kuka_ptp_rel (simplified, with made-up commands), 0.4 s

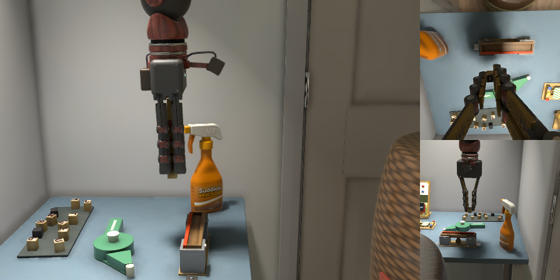R joints 32 -7 71 71 0 46 -21, 464 -274 155, -1 1 -100, 20 98 0, 12. Torso joints 128. Base. Camera 542 492 381, -18 -95 -24, -98 19 -1

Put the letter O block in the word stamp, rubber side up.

PTP_REL {A1 -1.97, A2 4.98, A3 0.34, A4 -0.65, A5 -3.31, A6 2.78, A7 5.55}
GRIP(0.0)
